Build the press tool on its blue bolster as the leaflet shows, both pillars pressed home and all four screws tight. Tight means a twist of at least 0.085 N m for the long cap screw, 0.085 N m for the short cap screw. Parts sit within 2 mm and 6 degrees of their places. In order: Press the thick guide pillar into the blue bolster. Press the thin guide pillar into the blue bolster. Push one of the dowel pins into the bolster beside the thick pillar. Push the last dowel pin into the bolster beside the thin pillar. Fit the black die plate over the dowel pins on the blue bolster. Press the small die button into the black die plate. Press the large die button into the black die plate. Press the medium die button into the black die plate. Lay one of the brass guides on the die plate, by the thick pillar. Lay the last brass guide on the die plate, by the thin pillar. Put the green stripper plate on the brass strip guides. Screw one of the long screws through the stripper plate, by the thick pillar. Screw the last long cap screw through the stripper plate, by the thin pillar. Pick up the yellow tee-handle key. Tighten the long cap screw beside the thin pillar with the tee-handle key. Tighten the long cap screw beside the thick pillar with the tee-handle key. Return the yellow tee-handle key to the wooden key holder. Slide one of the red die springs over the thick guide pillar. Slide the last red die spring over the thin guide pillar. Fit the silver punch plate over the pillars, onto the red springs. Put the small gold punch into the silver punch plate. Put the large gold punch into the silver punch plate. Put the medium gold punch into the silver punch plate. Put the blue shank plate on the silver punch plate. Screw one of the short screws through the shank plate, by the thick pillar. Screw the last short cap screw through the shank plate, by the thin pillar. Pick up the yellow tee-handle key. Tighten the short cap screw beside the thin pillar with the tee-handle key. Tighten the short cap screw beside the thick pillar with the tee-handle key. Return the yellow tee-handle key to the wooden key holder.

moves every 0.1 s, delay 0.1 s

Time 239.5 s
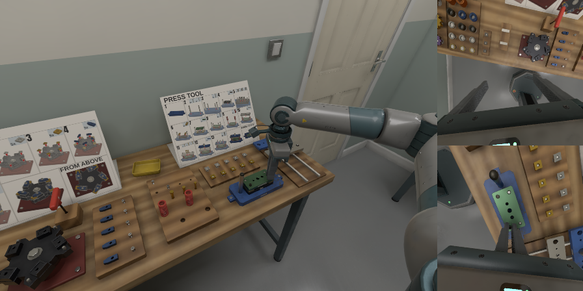C537 R544637380500600500507500600018e618565337 L371578265500600499568500573128e334543197

R501498500
R501494500500483500500
R501489499500459500500
R501488499500441500500
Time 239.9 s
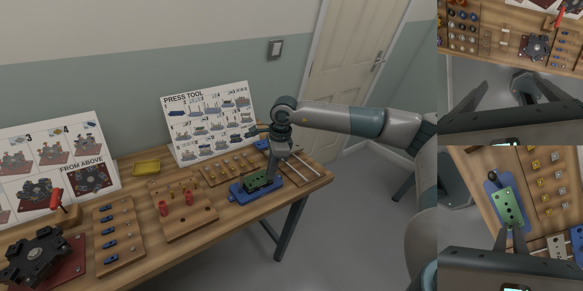C537 R544635380500600500489500599015e618564337 L371578265500600499568501573128e334543197

R500493498500435499500e498496502
R500497499500435500500e498495502
R500499499500435500500
R501499499500435500500
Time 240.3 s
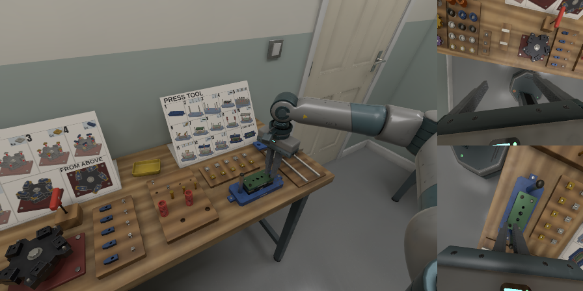C537 R544634380500600500420500560015e618563338 L371578265500600499568501573128e334543197

R501499499500435500500
R500499499500434500500
R500499499500434500500
R500499499500434500500e499498501
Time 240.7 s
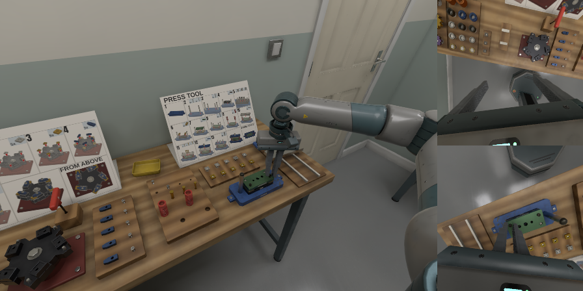C537 R544634380500600500402500482015e618563338 L371578265500600499568500573128e334543197

R500499499500435500500
R500499499500435500500
R501500499500435500500
R501500499500435500500
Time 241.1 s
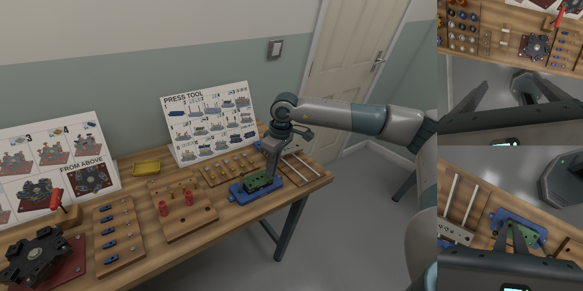C537 R544634380500600500447500416015e618563338 L371578265500600499568500573128e334543197

R501499500500435500500e498496502
R500499499499435500500
R500499499499434500500
R500499499500434500500
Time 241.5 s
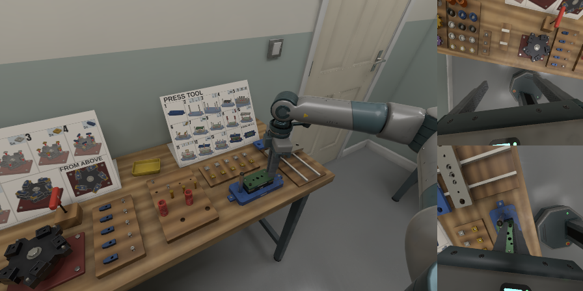C537 R544633380500600500525500403015e618561338 L371577265500600499568500573128e334543197

R501499499500435500500
R501499499500435500500
R500499499500435500500e499498501
R500499499500434500500
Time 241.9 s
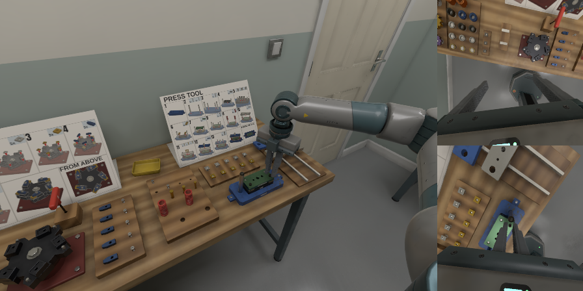C537 R544633380500600500588500453015e618562338 L371577265500600499568500573128e334543197

R500503499500435500500
R501510499500435500500
R501511500500435500500
R500506500500434500500e496500503
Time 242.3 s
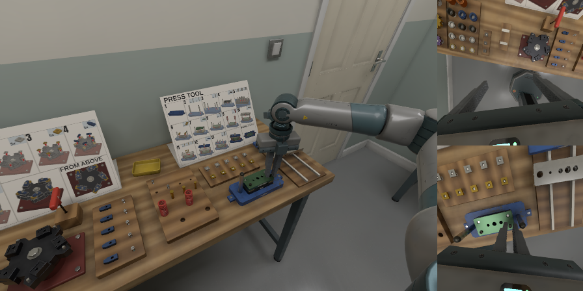C537 R544636380500600500595500533015e618563338 L371577265500600499568500573128e334543197

R500501499500447500500e496497503
R500500500500469500500
R500499500500488500500
R501499499
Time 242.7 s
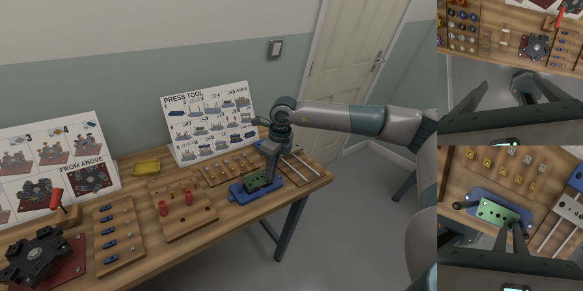C537 R544637380500600500569500573015e618562338 L371578265500600499568501573128e334543197

hold
hold
hold
R500499500500500500486
R500498500500504500500
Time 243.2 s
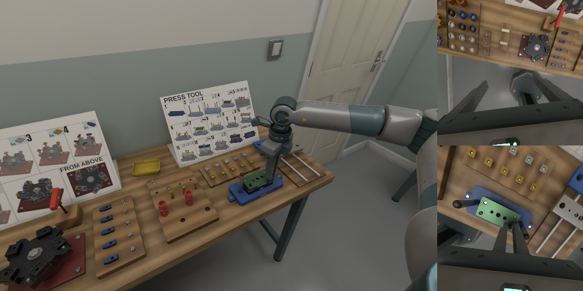C537 R544637380500600500569500573015e618562338 L371578265500600499568500573128e334543197

R500498499500524500500
R500498499501547500500
R500498499501562500500
R500498499500567500500
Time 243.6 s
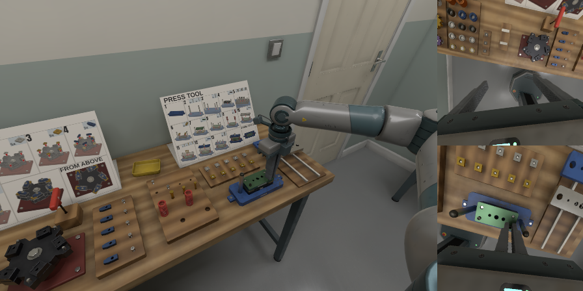C537 R544637380500600500590500543009e618563338 L371578265500600499568501573128e334543197

R500498499500568500500e499499501
R500498499500568500500
R500498499500568500500
R500498499500569500500
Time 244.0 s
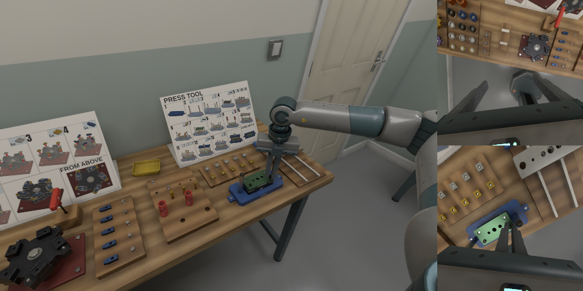C537 R544637380500600500592500461009e617563338 L371578265500600499568501573128e334543196

R500498499500569500500
R500498499501569500500e499500501
R500498499501568500500
R500498499501568500500
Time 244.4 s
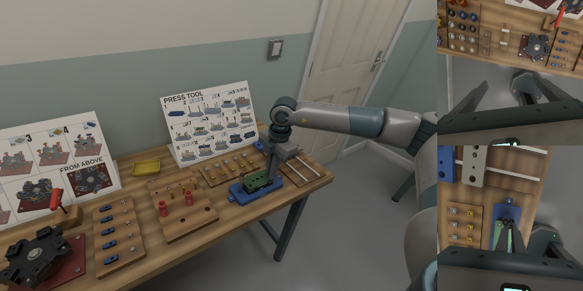C537 R544637380500600500529500404009e617564338 L371578265500600499568501573128e334543196

R500498499500569500500
R500498499500569500500e499500501
R500498499500569500500
R500498499501568500500
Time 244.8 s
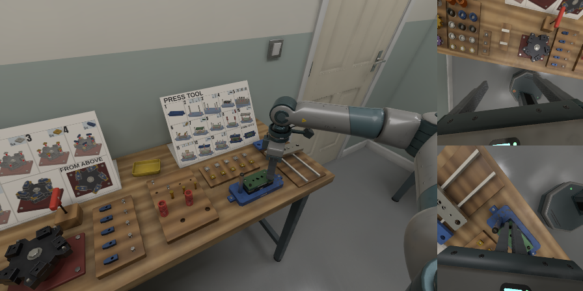C537 R544637380500600500446500416009e617564338 L371578265500600499568501573128e334543196

R500498499501568500500
R500498499501568500500e499500501
R500498499500569500500
R500498499500569500500
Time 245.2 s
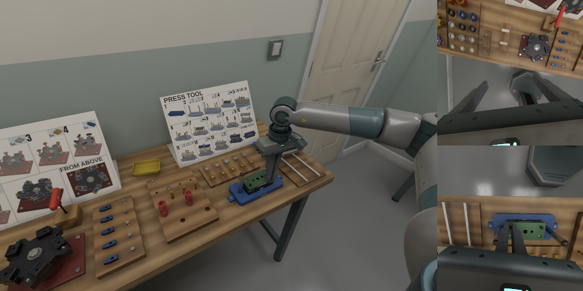C537 R544637380500600500401500485009e618564337 L371578265500600499568501573128e334543197

R500498499500569500500
R500498499500568500500
R500499499500568500500e499499501
R500499499500569500500
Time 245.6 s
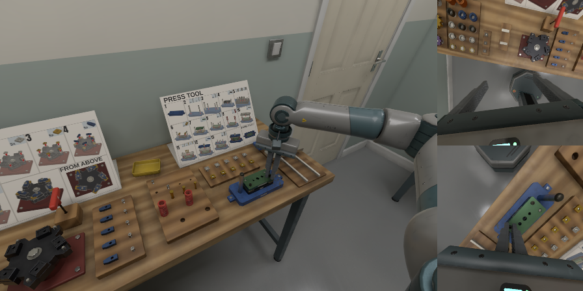C537 R544637380500600500425500566009e618565337 L371577265500600499568501573128e334543197

R500499499500569500500
R500499499500565500500
R500499499500544500500
R500499499500522499510
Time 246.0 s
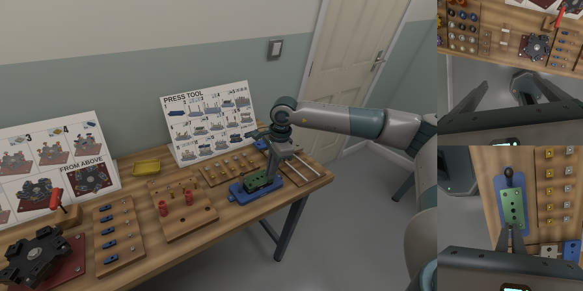C537 R544637380500600500498500600009e618566337 L371578265500600499568501573128e334543197

R500498499500506499506
R500498499500501500500
hold
R501499500500496500500
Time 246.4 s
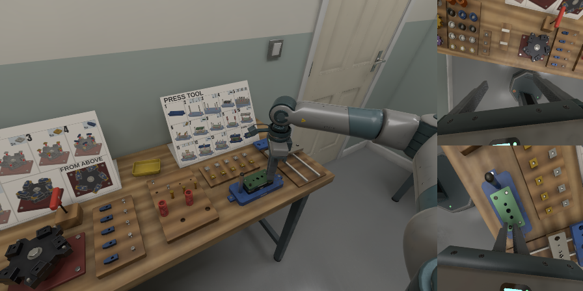C537 R544637380500600500509500600015e618566338 L371578265500600499568500573128e334543197

R501494499500476500500
R501488499500453500500e498493502
R500489499500439500500
R500493499500435500500
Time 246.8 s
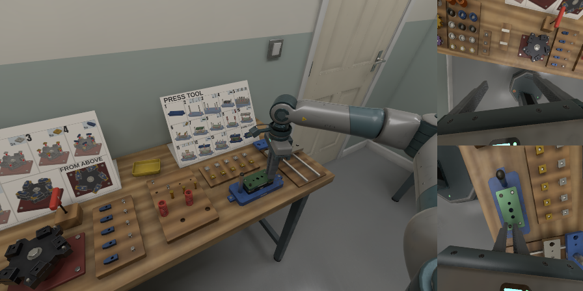C537 R544635380500600500473500596015e617564338 L371578265500600499568501573128e334543197

R500498499500435500500
R501499499500434500500
R501499499500434500500e499498501
R501499499500435500500
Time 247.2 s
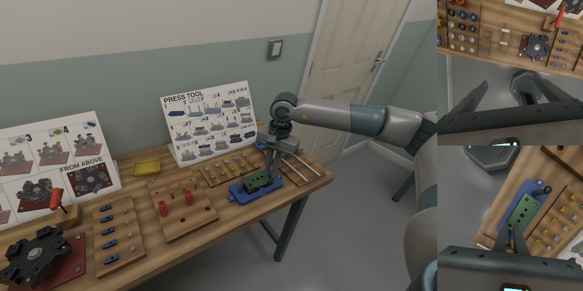C537 R544634380501600500411501545015e618564338 L371578265500600499568501573128e334543197

R500499499500435501500
R500499499500435501500
R500499500500434500500
R500499500500434500500e498497502
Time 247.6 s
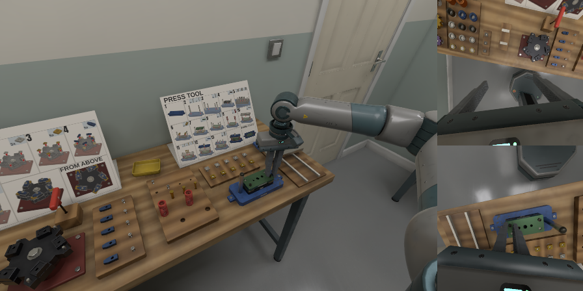C537 R544634380500600500406500466015e618564337 L371578265500600499568500573128e334543197

R500500499500435500500
R500499499500435500500
R501499499500435500500
R501499499500435500500
